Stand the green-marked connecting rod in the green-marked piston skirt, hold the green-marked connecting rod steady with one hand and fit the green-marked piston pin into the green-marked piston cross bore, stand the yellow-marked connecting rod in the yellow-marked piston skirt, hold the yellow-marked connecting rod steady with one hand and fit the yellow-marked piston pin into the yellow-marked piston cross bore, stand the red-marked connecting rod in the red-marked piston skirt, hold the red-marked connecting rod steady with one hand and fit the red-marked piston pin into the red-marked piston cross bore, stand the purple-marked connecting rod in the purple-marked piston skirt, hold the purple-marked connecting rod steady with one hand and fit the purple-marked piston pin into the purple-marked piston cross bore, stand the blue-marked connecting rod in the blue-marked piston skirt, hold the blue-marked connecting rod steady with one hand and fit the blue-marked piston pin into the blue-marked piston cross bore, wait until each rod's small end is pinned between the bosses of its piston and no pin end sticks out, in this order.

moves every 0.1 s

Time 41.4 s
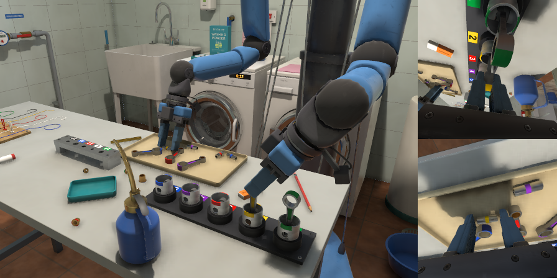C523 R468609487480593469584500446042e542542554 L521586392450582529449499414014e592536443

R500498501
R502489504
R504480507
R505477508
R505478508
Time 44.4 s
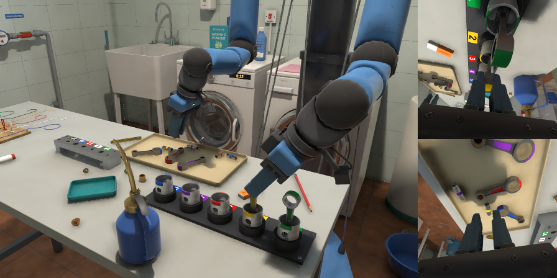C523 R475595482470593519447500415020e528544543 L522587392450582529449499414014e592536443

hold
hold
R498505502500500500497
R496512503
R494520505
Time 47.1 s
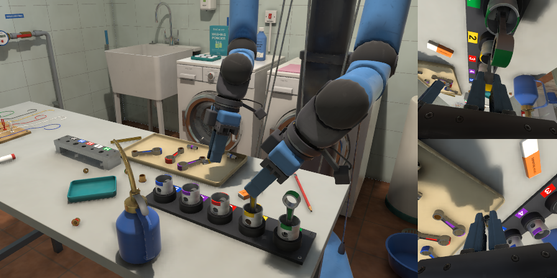C523 R505597441478596481535490407011e527543531 L521587392450582529449499414014e592536443

R539502451494472499500
R539503451494472499500
R539504452494472499500
R533505456494476500500
R525506461495481500500
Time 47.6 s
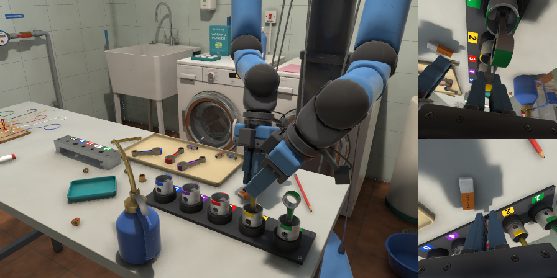C523 R526599415492593464576482437011e529539516 L522587392450582529449499414014e592536443

R515506469496486499500
R506505478497492499500
R499503487
R497502493500499500500
R498501497
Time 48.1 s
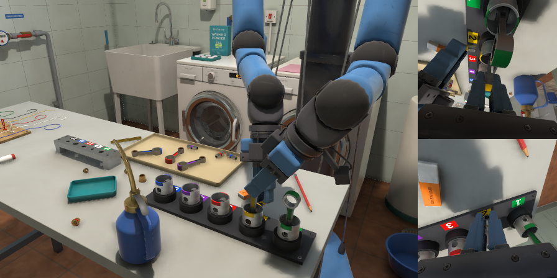C523 R530602404498591460584479449011e529536506 L521587392450582529449499414014e592536443

hold
hold
R498499497 L500499500501500499500
R497499495499500500500 L500499501501500498500
R497499495498500497500
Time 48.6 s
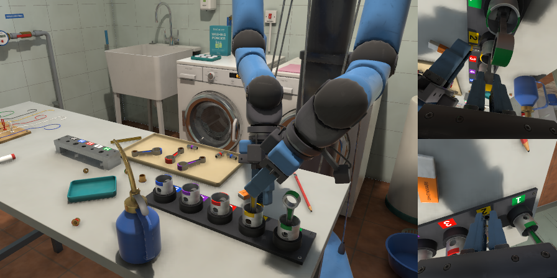C523 R529602402499591459584478450011e529535505 L521586392452582530449501414014e592536443

R497499496496501494500
R498499497495501492500 L500500501501500500500
R498499498495500492500
R498499497495500492500
R498500496495500492500
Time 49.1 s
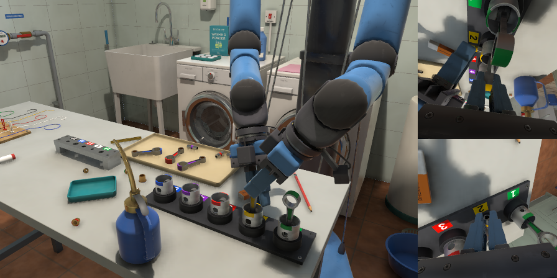C523 R527602400512587451579462451011e526536507 L521587392452582530449501414014e592535442

R497500496494500492500
R497499496495500492500 L501499500
R498499496495500492500
R497499496495500493500
R498499498497500495500
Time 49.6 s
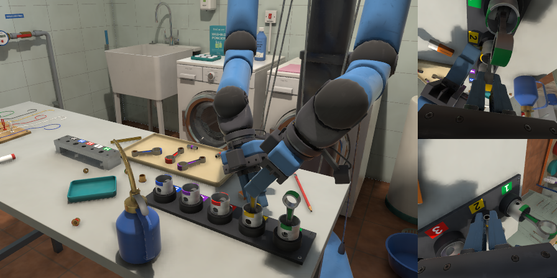C523 R526602398524579444572446456011e524536508 L521586392451582530449501414014e592535442

hold
hold
R500500500500500500500
hold
hold
hold
R500500500500500500500
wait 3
R500500500500500500514
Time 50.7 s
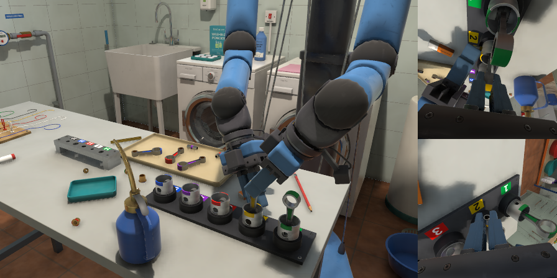C523 R526602398526578444572445457011e523536508 L521586392451582530449501414014e592535442

R500500500500500500507
hold
hold
hold
hold
hold
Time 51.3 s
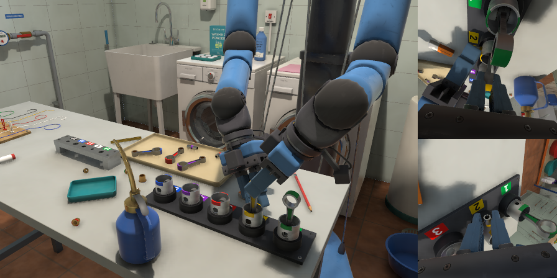C523 R526602398526578444572445457018e523536508 L522586392452582530449501414014e592535442

R504499507500501501500
R510499516499501502500
R514500514
R514499502
R509498494
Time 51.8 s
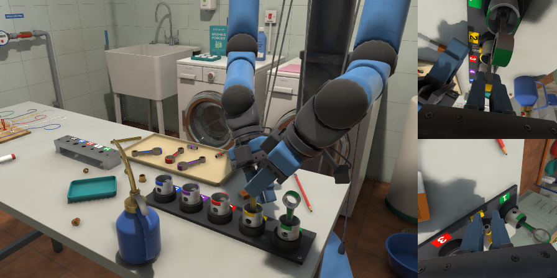C523 R531602402524578443572446456018e526539514 L522586392451582530449501414014e592535442

R502499494501499499500 L499500500
R498499494 L499500499
R496499493500500500500
R495498492
R495498492
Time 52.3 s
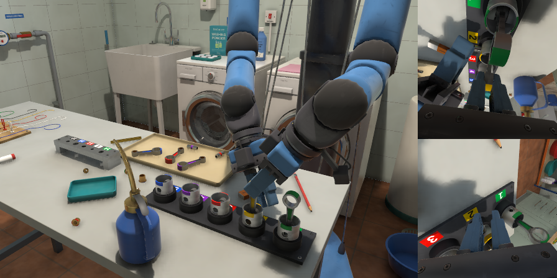C523 R531601399525579443572446456018e525537509 L521586391452582530449501414014e591535442

R495499491
R495499491
R495498492 L500500500
hold
hold
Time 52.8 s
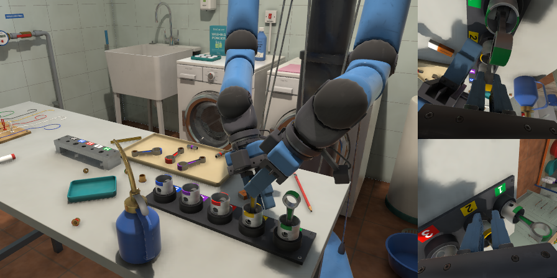C523 R529601396525579444572446456018e524535506 L521586392452582530449501414014e591535442

R499499498
R502499502
R505498507 L500500500499500500514
R505498508 L500500500498499501512
hold
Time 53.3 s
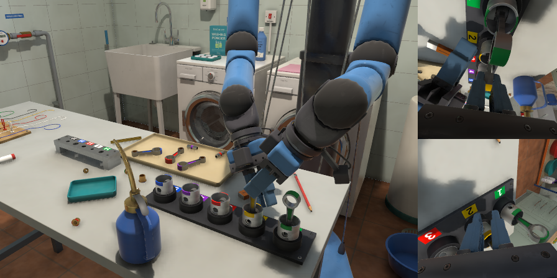C523 R530600398524579443572446456018e525537509 L521586392451582529449500414014e592536442

L500499501500500500500
L500500500
hold
R500500501500500500504 L500499499
R500499506500500501500 L500494499
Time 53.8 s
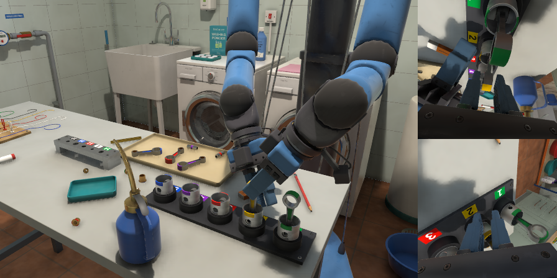C523 R530600398524579443572446457018e525537509 L521586391451582529449501414026e592535442

R499497513500500502500 L501489500
R493494524500499504500 L503482501
R485492535500499506500 L503477503502499500500
R475492544501499509500 L500476510506498500500
R468492549501498511500 L497479518511496499500
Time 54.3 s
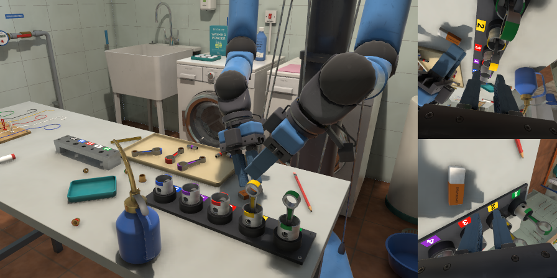C523 R522597416516581444579456457022e526542525 L522575394451580533451506413026e592536443

R465492552502498511500 L493487529518494499500
R465494553503498511500 L489494538523493498500
R465495553503498512500 L488500543525492497500
R465496553504499512500 L487504544526492496500
R464498553505499511500 L487506544527492494500
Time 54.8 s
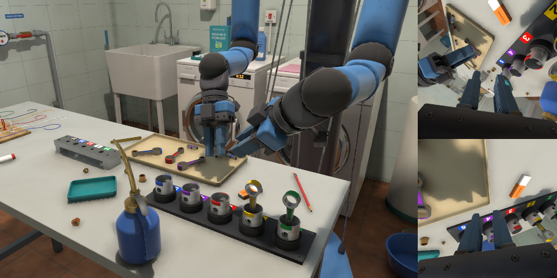C523 R502593445500586449588476458022e530544548 L515574416448563558466547419026e592537447

R464500553505498510500 L488508543527492493500
R464502554506498510500 L488511542526492492500
R465503554507499509500 L488512541526493491500
R468503550507499508500 L489512536523494492500
R471503544506499507500 L492511530519495493500
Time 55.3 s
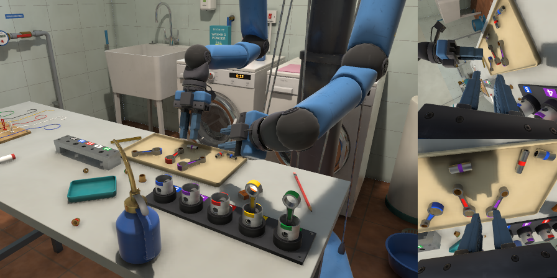C523 R484594474487590458591494460022e541541559 L509580438447539575486584447026e591538451

R479503532505499506500 L494508521514496494500
R486502521 L496505512509498496500
R493501511502500502500 L498502505
hold
hold
